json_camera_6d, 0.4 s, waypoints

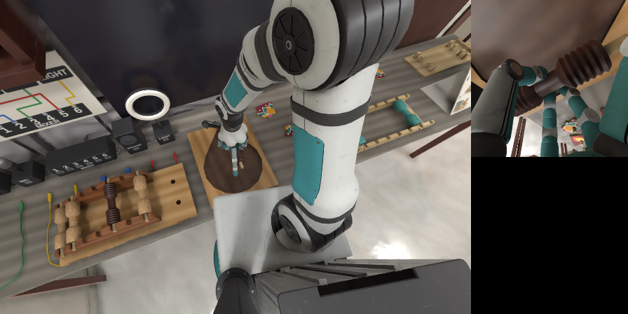R -6 -42 826, 3 42 91, 93 -34 12, 20, tips 0 -18 146, 117 -38 124, 9 15 152, -10 15 152, -113 -37 129. Base. Camera 844, 0 -43 -90
{"arm": {"position": [-0.006, -0.042, 0.826], "rotation": [-0.356, -0.843, 0.404, 0.934, -0.337, 0.121], "gripper": 0.020, "thumb": [0.000, -0.018, 0.146], "index": [0.117, -0.038, 0.124], "middle": [0.009, 0.015, 0.152], "ring": [-0.010, 0.015, 0.152], "little": [-0.113, -0.037, 0.129]}, "base": [0.000, 0.000, 0.000]}

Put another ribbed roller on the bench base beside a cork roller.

{"arm": {"position": [-0.065, -0.035, 0.769], "rotation": [-0.357, -0.841, 0.406, 0.934, -0.337, 0.121], "gripper": 0.005, "thumb": [0.000, -0.007, 0.140], "index": [0.117, -0.038, 0.125], "middle": [0.007, 0.004, 0.147], "ring": [-0.008, 0.003, 0.148], "little": [-0.112, -0.037, 0.129]}, "base": [0.000, 0.000, 0.000]}
